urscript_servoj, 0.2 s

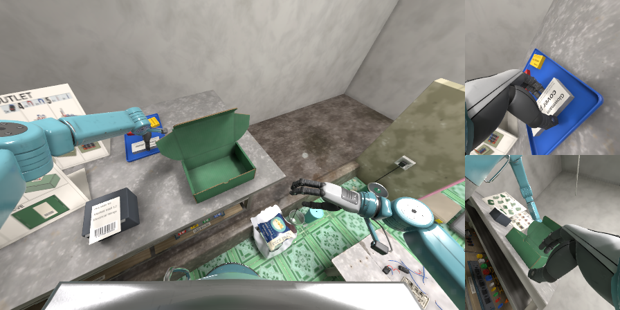R joints -21 43 10 121 117 -52 -78, 332 -204 952, 29 61 -74, 32 67 67, 50, tips 15 14 124, 21 79 126, 4 80 125. L joints 86 35 -110 58 52 -54 65, 637 396 872, -10 23 -97, -92 -39 0, 55, tips 15 -10 125, 21 -80 125, 4 -80 125. Torso joints 341. Base. Head 0 50. Camera 133 0 1392, 64 0 -77, 0 -100 0
servoj([-0.3748, 0.7511, 0.1726, 2.1202, 2.0432, -0.9049, -1.3636]) # right
rq_move(122) # right
set_thumb([0.015, 0.014, 0.124]) # right
set_index([0.021, 0.079, 0.126]) # right
set_middle([0.004, 0.080, 0.125]) # right
servoj([1.4977, 0.6180, -1.9244, 1.0147, 0.9099, -0.9363, 1.1343]) # left
rq_move(109) # left
set_thumb([0.015, -0.010, 0.125]) # left
set_index([0.021, -0.080, 0.125]) # left
set_middle([0.004, -0.080, 0.125]) # left
set_torso([0.341])
set_base([0.000, 0.000, 0.0000])
set_head([0.0002, 0.8790])

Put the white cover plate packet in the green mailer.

rq_move(121) # right
rq_move(154) # left
set_thumb([0.015, -0.023, 0.123]) # left
set_index([0.021, -0.072, 0.124]) # left
set_middle([0.004, -0.077, 0.125]) # left
set_base([0.000, 0.000, 0.0002])
